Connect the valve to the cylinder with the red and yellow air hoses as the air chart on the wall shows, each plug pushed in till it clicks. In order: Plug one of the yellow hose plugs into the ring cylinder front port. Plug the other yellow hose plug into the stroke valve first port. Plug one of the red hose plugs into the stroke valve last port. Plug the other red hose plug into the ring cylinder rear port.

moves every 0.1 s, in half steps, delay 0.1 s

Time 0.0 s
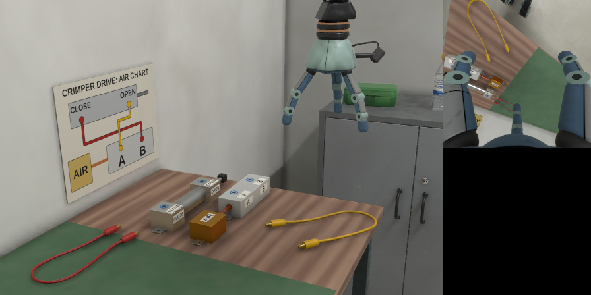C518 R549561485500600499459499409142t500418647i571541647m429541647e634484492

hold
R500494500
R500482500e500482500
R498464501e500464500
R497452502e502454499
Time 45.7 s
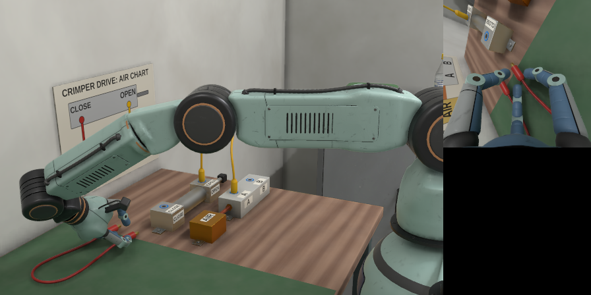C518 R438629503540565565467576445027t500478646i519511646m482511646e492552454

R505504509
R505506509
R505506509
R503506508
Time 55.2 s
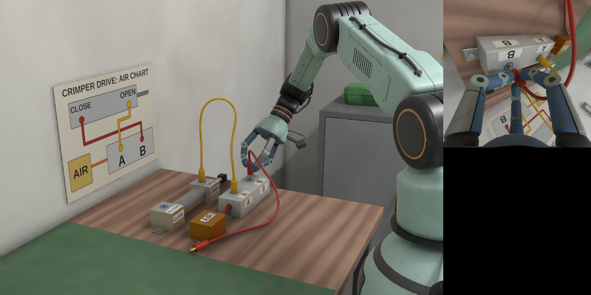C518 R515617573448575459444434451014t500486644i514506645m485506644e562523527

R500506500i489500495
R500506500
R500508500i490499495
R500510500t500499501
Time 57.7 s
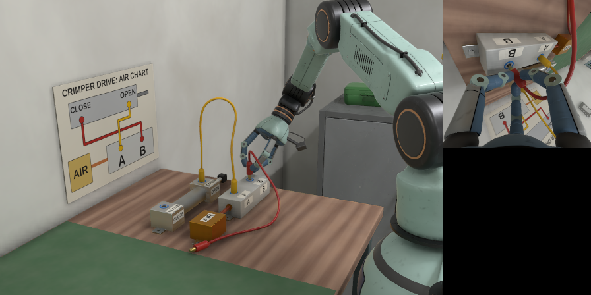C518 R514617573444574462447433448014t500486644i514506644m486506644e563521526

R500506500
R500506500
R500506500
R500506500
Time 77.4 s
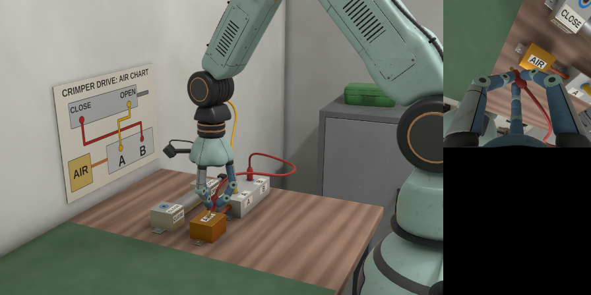C518 R488610507501600502548498588012t500488645i514507645m486506645e535483474

R458478547534502481500t500500499m512499495
R452484550534502481500m512499494
R445492550535500480500t500499500
R437506549535500480500
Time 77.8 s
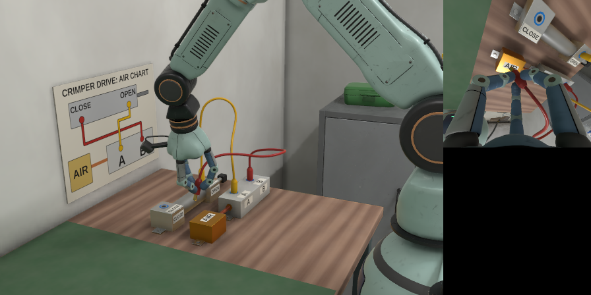C518 R478606518515595527547469583013t500487644i514506645m486506645e526489472

R431518545534500481500t500500501
R434530539529500485500i488497494
R439536529523498487500
R453534518517498492500
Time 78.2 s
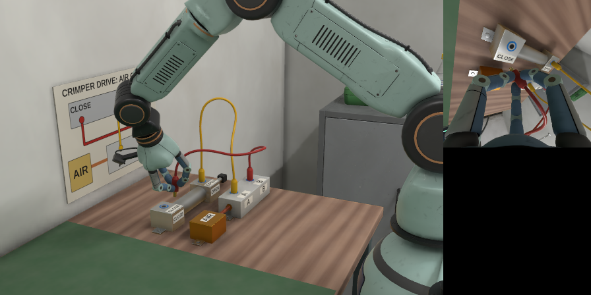C518 R463611527526585546542448574013t500487645i514506645m486506645e512505473

R466530511511500494500
R481516505506500498500
R496506501
hold
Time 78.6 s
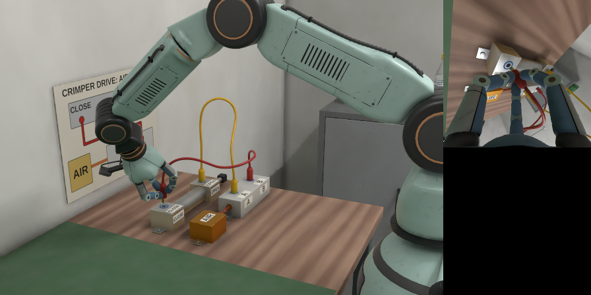C518 R459615528528582550541443571013t500487645i514506645m486506645e507513473

Rm512500495
hold
hold
R499504498500500497500
R500508497501500494500
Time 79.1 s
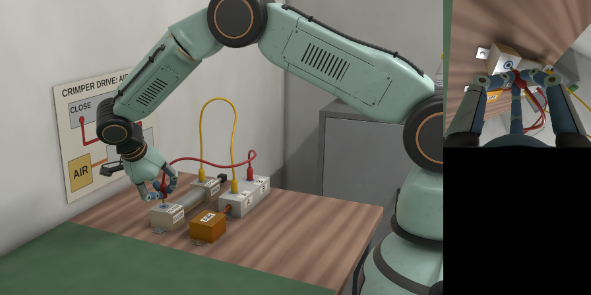C518 R459615528527582550540443571013t500487645i514506645m486506645e507513473

R502510499
R500508500
R500506500
R500506500
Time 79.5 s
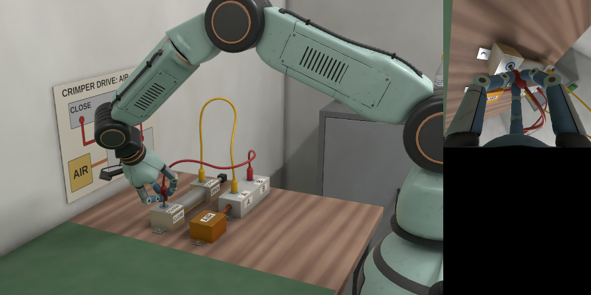C518 R459617528529581550539442571013t500487645i514506645m486506645e506515473

R500506500
R500506500
R500506500
R500508500
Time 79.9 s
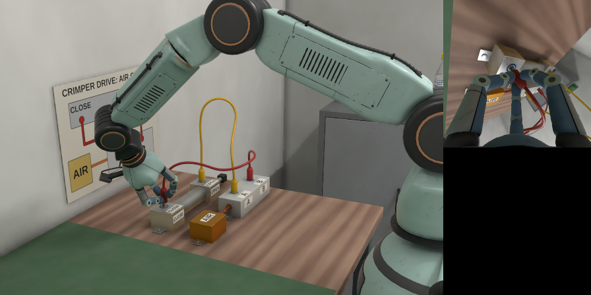C518 R459618528529581550539442571013t500488645i514506645m486506645e506515473

R501510502
R501508502
R500500500
hold
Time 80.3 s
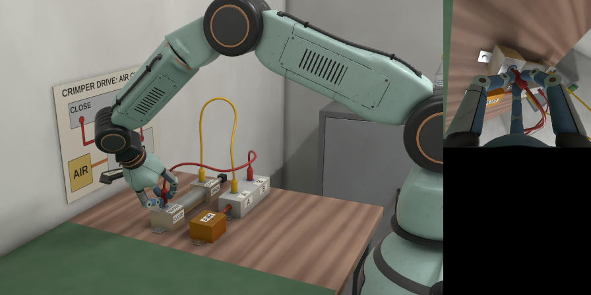C518 R459619528529581551539442571013t500488645i514507645m486507645e506516473

hold
hold
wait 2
Rt500501499i486495492m515497493
R500502500t500504498i483493490m518496491
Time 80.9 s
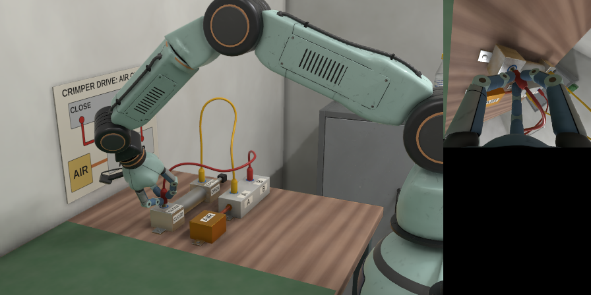C518 R459619528529581550539442571013t500488645i514507645m486507645e506516473

R500504500t500505498i482493490m519495490
R500506500t500504498
R500508500
R500510500
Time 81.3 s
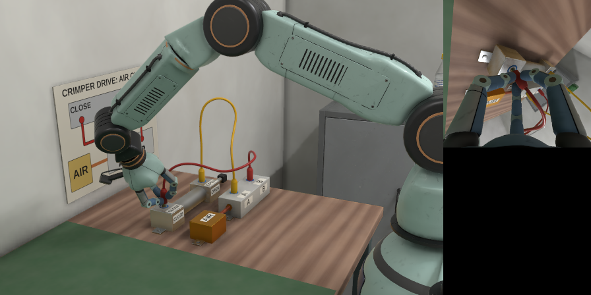C518 R459619528529581551539442571011t500489644i514507644m487507645e505516473

Rt500502499m518496490
hold
hold
R500508500t500505498i479492488m521494488
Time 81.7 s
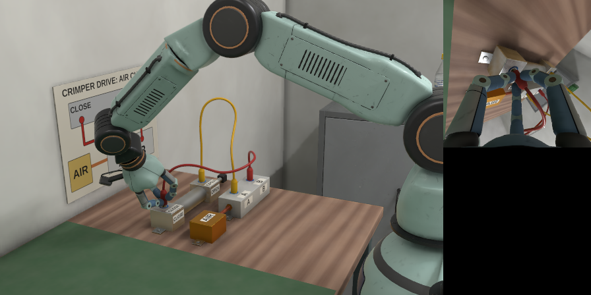C518 R459620528529581551539442571012t500489644i514507644m487506644e505517473

R500512500t500509495i474489482m526491483
R501514502t500510495m527491482
R501516502i474488482
R501518502t500508496i475489483
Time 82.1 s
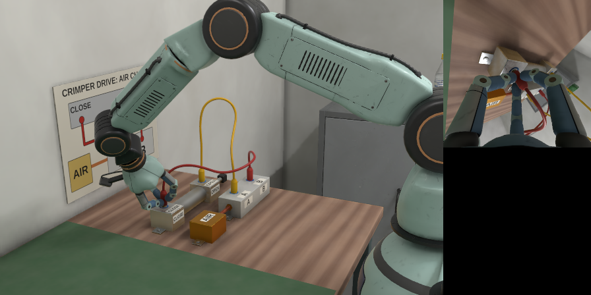C518 R459621528529581551539441571010t500491643i513507644m487507644e505517473

R501522502m526491483
Rt500506497
Rt500511493i478488487m522487486
Rt500512492
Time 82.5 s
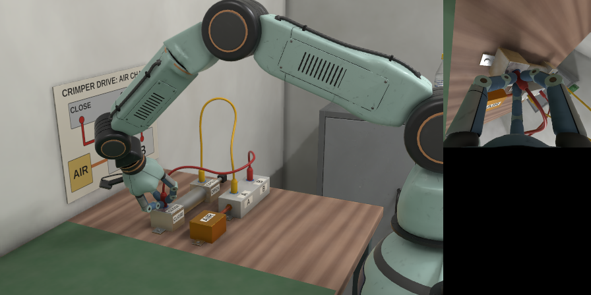C518 R459622528529581551539441571010t500491643i514507644m487507644e505518473

Ri478488486m522488486
Rt500511493i477488486
R501506502
R501500502
R501496502
R503492500i477489486
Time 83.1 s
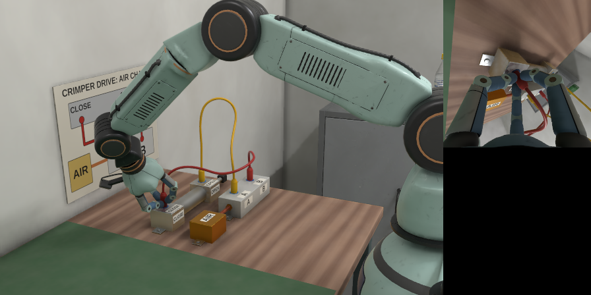C518 R459622528529581551539442571010t500491643i514506644m487506644e505518473

Ri477490486m523490486
Rt500513492i477491486m522491486
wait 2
R500498500
R500500500t500510494i482493490m517494490
Rt500504498i494498497m506498497
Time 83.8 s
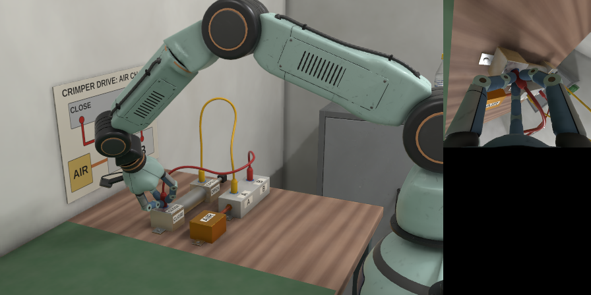C518 R459621528529581550539442571010t500490643i514505644m487505644e505517473

R502500499t500499500i501500500m499500500
Rt500497500i503502500m498501500
Rt500497500m498501500
hold
Rm499501500
hold
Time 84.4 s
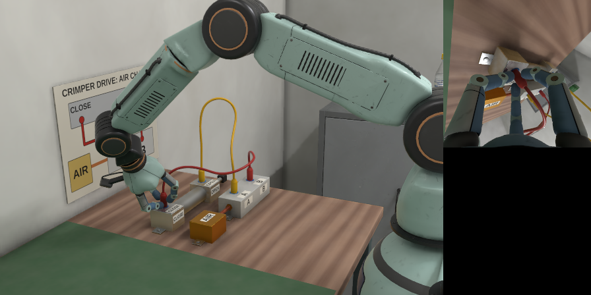C518 R459621528529581550539442571017t500486644i517507644m484506645e505517473

R499500498
R492492486
R485484471
R480476457t500498500m499501500
R474474444t500490502i505505501m494505501
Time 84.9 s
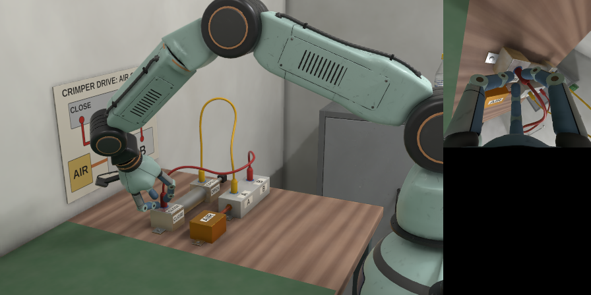C518 R456618522529581550539442571018t500485644i517507644m484507645e504516470

R471470429t500477503i516511502m483512502
R470468419t500477502i517512502m482512502
R476468423t500484501i513509501m486509501
R481474433t500493500i507505500m493505500
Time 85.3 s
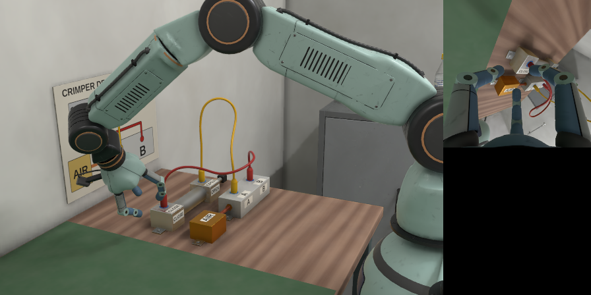C518 R450611506529581551539442571059t500462647i533518647m467518647e503513461

R487480447t500497500
R491486462
R496492478
hold
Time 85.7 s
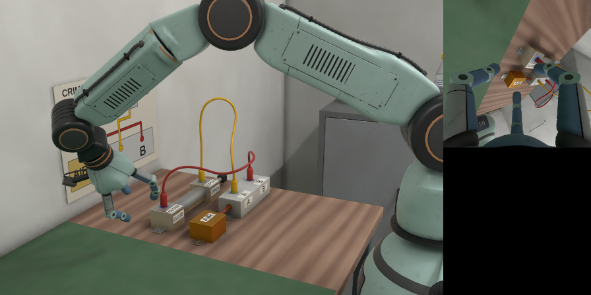C518 R448608497529581550539442571066t500459647i536520646m464520647e503512457

hold
hold
hold
hold
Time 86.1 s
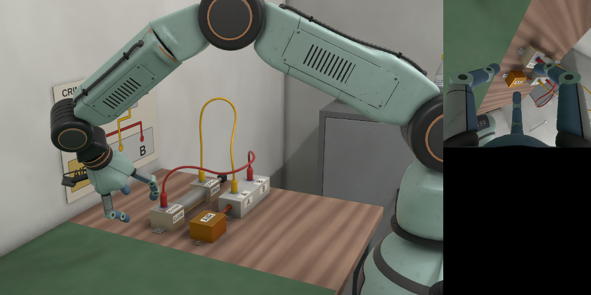C518 R448608497529581550539442571066t500459647i536520646m464520647e503512457

hold
hold
hold
hold
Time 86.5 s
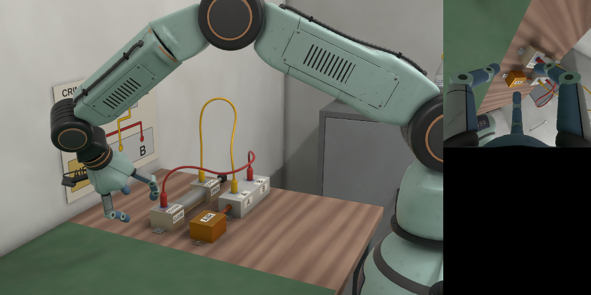C518 R448608497529581550539442571066t500459647i536520646m464520647e503512457

done
